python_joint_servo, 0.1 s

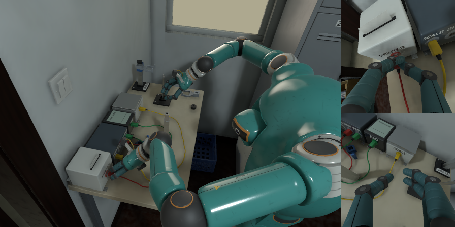R joints 51 75 -45 131 45 -65 130, 491 -227 129, 68 16 -71, 44 -87 22, 20, tips 0 -19 145, 12 18 147, -12 19 147. L joints 82 53 -87 106 -146 74 -26, 578 191 52, 69 17 -71, -21 -88 -42, 0, tips 0 9 143, 12 6 142, -12 -14 147. Torso joints 484. Base. Camera 300 605 745, 15 -74 -65, -97 -23 4
right.servo_j([0.888, 1.308, -0.782, 2.278, 0.787, -1.139, 2.272])
right.gripper.move(0.020)
right.move_thumb(0.000, -0.019, 0.145)
right.move_index(0.012, 0.018, 0.147)
right.move_middle(-0.012, 0.019, 0.147)
left.servo_j([1.426, 0.928, -1.520, 1.855, -2.545, 1.287, -0.449])
left.gripper.move(0.000)
left.move_thumb(0.000, 0.009, 0.143)
left.move_index(0.012, 0.006, 0.142)
left.move_middle(-0.012, -0.014, 0.147)
torso.move(0.484)
base.move(0.000, 0.000, 0.000)

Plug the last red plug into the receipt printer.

right.servo_j([0.888, 1.306, -0.783, 2.276, 0.787, -1.138, 2.271])
right.move_thumb(0.000, -0.018, 0.145)
right.move_index(0.012, 0.017, 0.147)
left.servo_j([1.426, 0.928, -1.520, 1.843, -2.546, 1.275, -0.457])
left.move_thumb(0.000, -0.018, 0.126)
left.move_index(0.012, 0.021, 0.132)
left.move_middle(-0.012, 0.015, 0.132)
